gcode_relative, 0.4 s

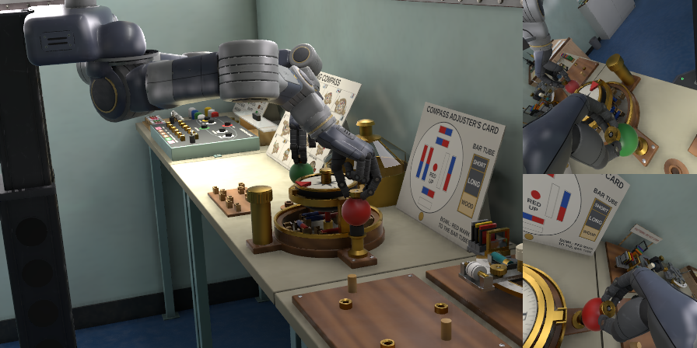R 500 -253 148, 0 0 -100, 87 -50 0, 18, tips 15 30 124, 24 63 126, 5 64 125, -10 40 63, -21 39 56. L 495 63 148, 0 -1 -100, 38 92 -1, 19, tips 15 -30 123, 24 -63 125, 6 -64 125, -10 -40 63, -21 -39 57. Base. Camera -53 -1599 588, 25 93 -26, 96 -28 -6

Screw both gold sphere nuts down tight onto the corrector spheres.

T1 G91 G1 X0.0 Y0.0 Z0.0 A0.0 B0.0 C-2.9 S3.4
T1 M100 (index) -0.4 -0.2 -0.9
T1 M100 (ring) 0.1 -0.1 -2.7
T1 M100 (little) -0.6 -0.1 -1.4
T2 G91 G1 X-0.3 Y-0.3 Z0.2 A0.0 B0.1 C-2.5 S3.9
T2 M100 (index) 0.1 1.7 -0.5
T2 M100 (ring) 0.2 0.1 -3.6
T2 M100 (little) -0.6 -0.8 -3.2
